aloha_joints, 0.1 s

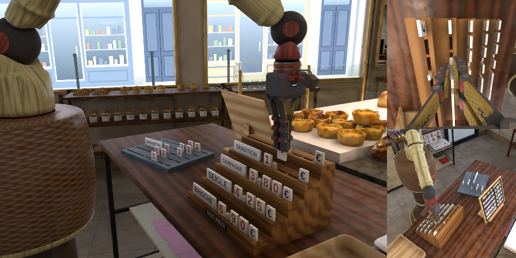R joints 44 37 26 66 1 51 -127, 545 -487 217, 1 0 -100, -99 12 -1, 5. Torso joints 372. Base. Camera -116 -1021 473, 56 79 -25, 81 -58 -2
[0.762, 0.646, 0.455, 1.148, 0.011, 0.885, -2.216, 0.04, 0.372, 0.000, 0.000, 0.000]

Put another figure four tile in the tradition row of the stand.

[0.768, 0.674, 0.463, 1.135, 0.014, 0.857, -2.220, 0.00, 0.372, 0.000, 0.000, 0.000]
